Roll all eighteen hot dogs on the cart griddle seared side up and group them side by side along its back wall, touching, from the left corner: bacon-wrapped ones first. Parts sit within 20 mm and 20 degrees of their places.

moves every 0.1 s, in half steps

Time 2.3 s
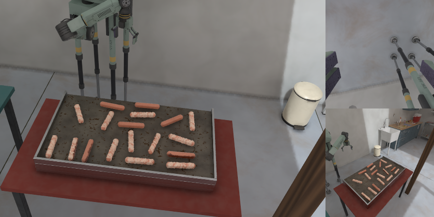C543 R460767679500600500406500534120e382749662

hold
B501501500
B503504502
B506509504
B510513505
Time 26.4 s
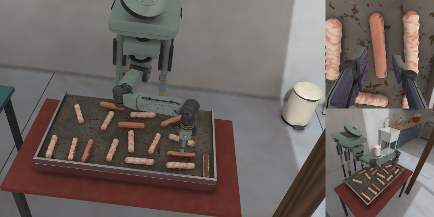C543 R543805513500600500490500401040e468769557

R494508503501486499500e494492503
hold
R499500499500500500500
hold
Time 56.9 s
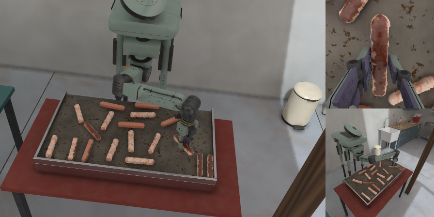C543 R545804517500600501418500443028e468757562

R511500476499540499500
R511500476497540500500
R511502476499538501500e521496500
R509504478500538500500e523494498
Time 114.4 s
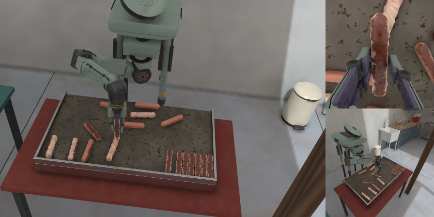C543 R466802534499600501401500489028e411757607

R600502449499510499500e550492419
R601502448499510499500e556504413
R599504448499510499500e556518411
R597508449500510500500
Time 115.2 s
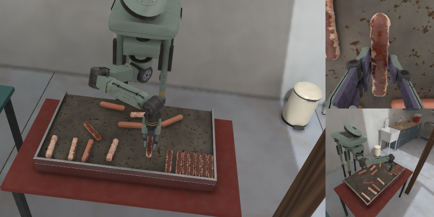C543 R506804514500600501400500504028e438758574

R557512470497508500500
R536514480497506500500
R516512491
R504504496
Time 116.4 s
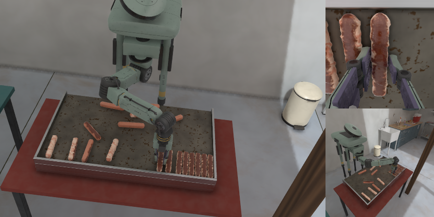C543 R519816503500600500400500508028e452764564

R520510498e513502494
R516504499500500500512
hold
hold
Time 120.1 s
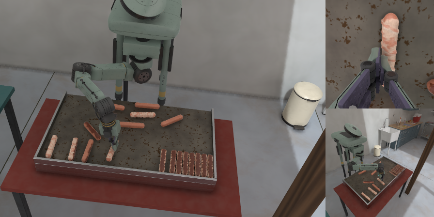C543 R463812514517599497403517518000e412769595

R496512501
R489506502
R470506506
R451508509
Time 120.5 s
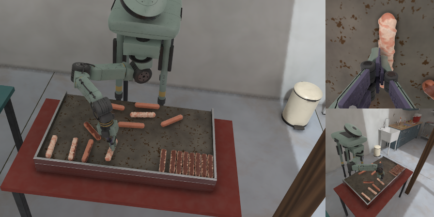C543 R459812515517598496403517518000e411770596

R447510510
R451510509e485504525
R471500504
R491486502
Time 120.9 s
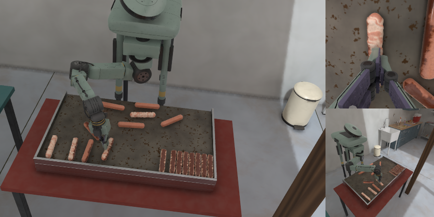C543 R451812516517598497403518518000e408771601

R523486495
R541494492
R534510493
R513516496
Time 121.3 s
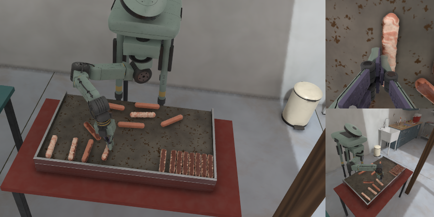C543 R457812515517599497403517518000e410771598

R496512501
R489506502
R470506506e491500517
R451506509e486502523
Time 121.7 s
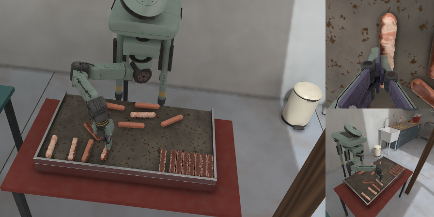C543 R454812516517598496403517518000e410771599

R444510510e485504528
R450512511
R470500506
R489486502501500501540
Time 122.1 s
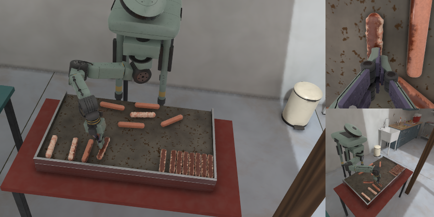C543 R446812518517598497403517518000e407772603

R506476500502500509540
R515476502503500519540
R520478504503500524540
R518480502505500523500
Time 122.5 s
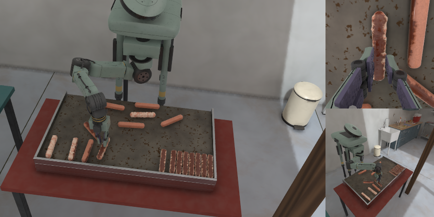C543 R449807518505600499402505518023e410766601

R511486501502500514500
hold
hold
hold
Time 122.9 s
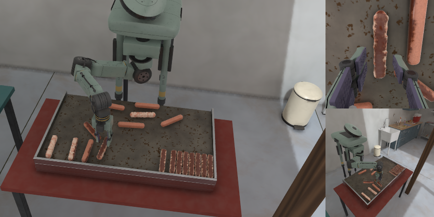C543 R450806518500600500402500518043e413763599

R499518496501500501500
R497534494e499508496
R499544496
R499542499500502500484
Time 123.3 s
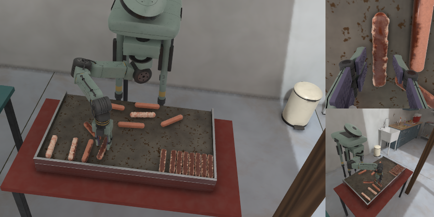C543 R449812517499600500402499518043e412765598

R500536500
R500526500
R500512500
hold
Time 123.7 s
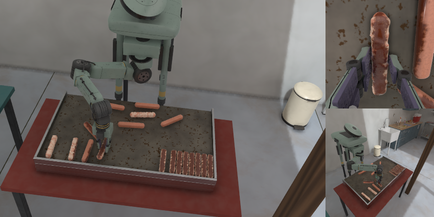C543 R449816517500600500402500519028e411768598

R500506500500498500497
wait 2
R500474500
R501446499e511472501
R513436499e516466496
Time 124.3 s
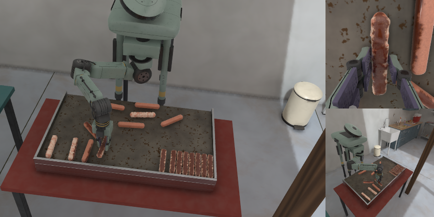C543 R449812517500600500402500519028e412765598

R528450498500498500500e519472488
R551466494500496500500e522480477
R573478491500496500500e530484467
R590486488500496500500e536486459
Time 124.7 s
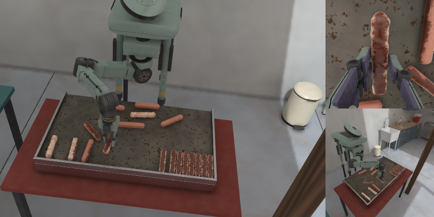C543 R459803516500600500401500517028e417761594

R601490489500496500500e542488454
R608494488501494499500e547488451
R608498488500494500500e552492450
R604502486500496500500e553494451
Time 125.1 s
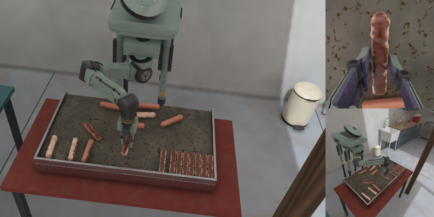C543 R481802514500600501401499513028e427758584

R605504488499496499500e556496452
R600508487499494499500e556498454
R584512491
R560516494500496500500
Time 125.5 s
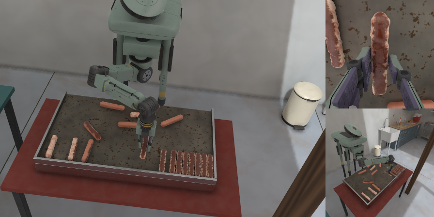C543 R500804511499600500400499510028e438758575

R540520496
R519514497
hold
hold
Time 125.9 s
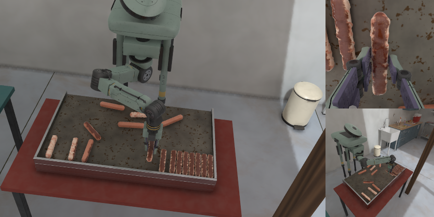C543 R506807511499600500400499509028e441759572

hold
hold
R514510477499498499500
R527524456
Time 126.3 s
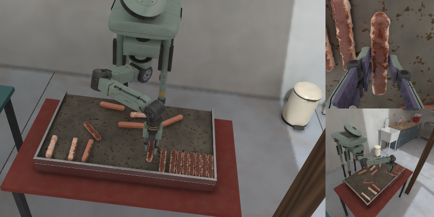C543 R507807509500600500400500508028e442760571

R527542459e534520472
R515550478e516520482
R513538494500500500500e508514490
R520522498
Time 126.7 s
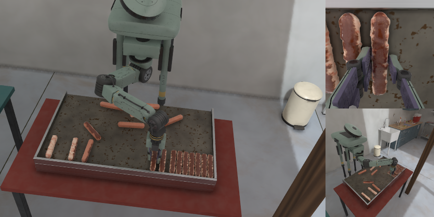C543 R511816503500600500400500508028e447764566

R521508500
R516504499500500500512
R509506498
hold
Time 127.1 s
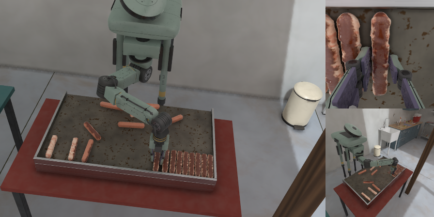C543 R515817503500600501400500508033e449765565

R500500500
hold
hold
hold
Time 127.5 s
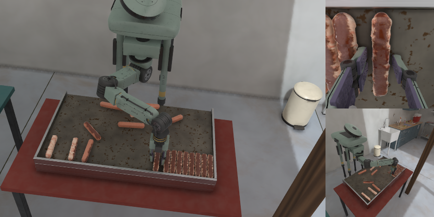C543 R515817503500600500400500508040e449765565

R497500500
R494494500
R496470501
R496442501500500500460
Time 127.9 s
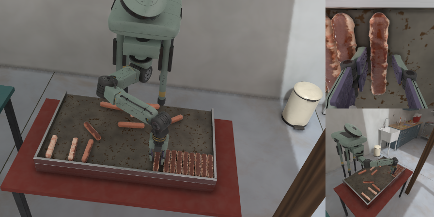C543 R514815503500600500400500508040e449764565

R487428501e504466513
R473434503
R449452503
R430468507500498500500
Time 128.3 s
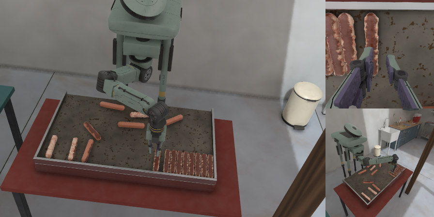C543 R508802504500600500400500508017e447758568

R411480506e447492534
R401486507500498500500e444492540
R393492508e441498543
R393494508500498500500e444504540
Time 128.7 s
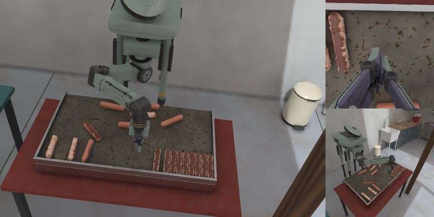C543 R488798505501600500400501506000e436757576

R393496508e449506539
R396498508501498501500e454506539
R393500508501498501500e457506539
R396500508e461506538
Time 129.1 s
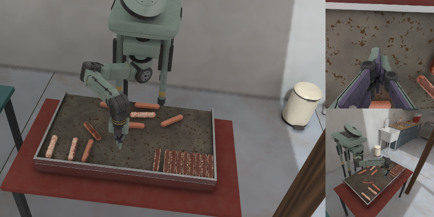C543 R466798507500600500400500505000e426759585

R395500509500498500500e463508537
R395500509e466508534
R396502508e470508533
R396504508501498501500e475510529
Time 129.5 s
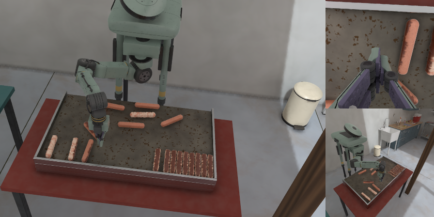C543 R445798509501600500400501504000e418760592

R393504508e479510525
R396504508499498501500e479510525
R406506507e484508520
R416508506e487508512
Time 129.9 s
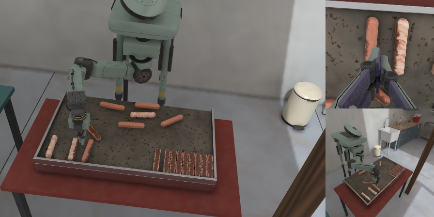C543 R424799510501600500400501502000e414763597

R439510504501498501500e493508507
R462510503e496506504
R482506501
hold
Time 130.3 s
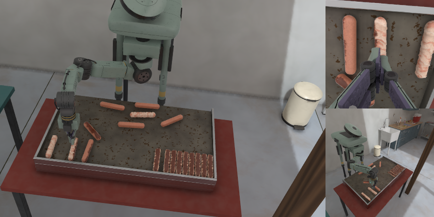C543 R414801511500600500400500501000e413764598

R500500500
hold
R500502500499500499500
R504514504499500493500
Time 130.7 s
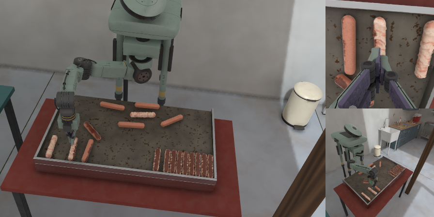C543 R414801511500600500400500501000e413764598

R507528507499498487500
R507534510501498483500
R508536512499498482500
R509530510501498483500
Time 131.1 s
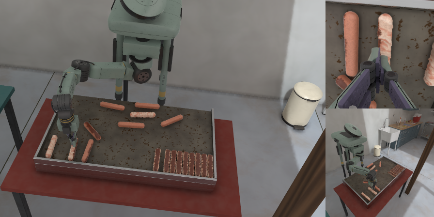C543 R416807513511599500401511500000e409770600

R507526507501500486500
R504524504500500492500
R501522501
R497514500e498500504
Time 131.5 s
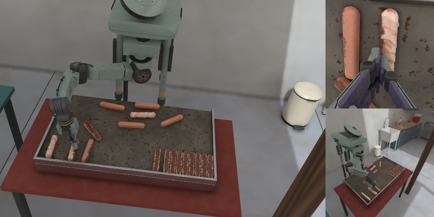C543 R416812514517598500402517500000e407774602

R489508499
R470506500
R450508499
R443510500
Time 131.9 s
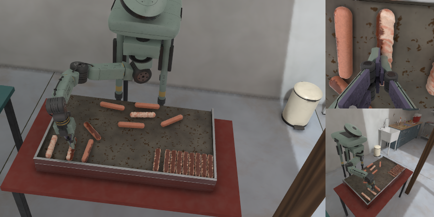C543 R411812514518598500402518500000e408774601

R449512501
R473500500
R492486500500500503540
R506476500499500511540
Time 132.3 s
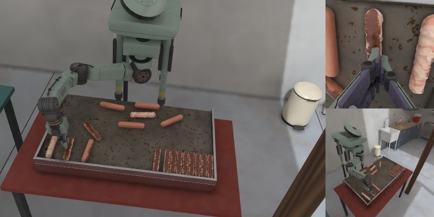C543 R405812514517598500402517500000e408774600

R513474505499500520540e502468511
R517478506500500524538e504462513
R517480506500500524500
R511488503
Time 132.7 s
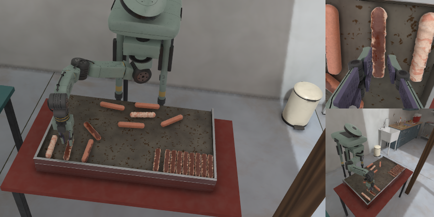C543 R407807515504600500400504500025e409767603

hold
R500500500500500500500
R500500500
R499502499
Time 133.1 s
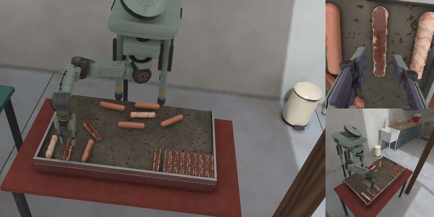C543 R408806515500600500400500500042e409767603

R499516490
R502532482
R502542485
R500542494500498500484
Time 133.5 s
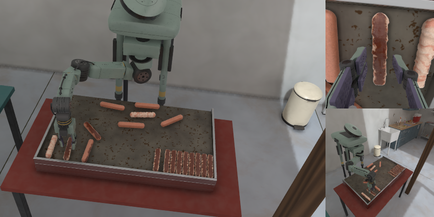C543 R409812512500600500400500500042e409770601

R500534500
R500526500500500500500
R500514500
hold
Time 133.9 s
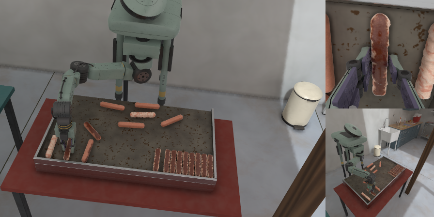C543 R408817512500600500400500499028e408773601

hold
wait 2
R500474500e507478499
R503444500
R514434501
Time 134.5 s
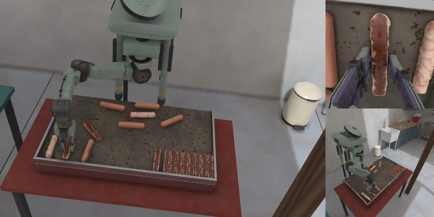C543 R408811512500600500400500499028e409769601

R530452500
R550470498500502500500
R571478498
R589484500500504500500e512482492
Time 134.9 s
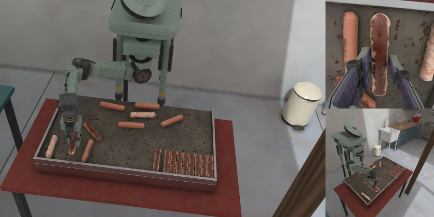C543 R418804512500600500400500500028e411766600

R603486500e515480487
R606490498e518484481
R608492496500502500500e521488475
R606496498e522488474
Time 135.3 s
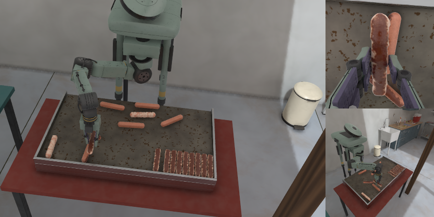C543 R440802512500600500400500502028e415762596

R608498499501504499500e525490469
R608500499e528490466
R606500498e531494463
R606502498500502500500e534492463
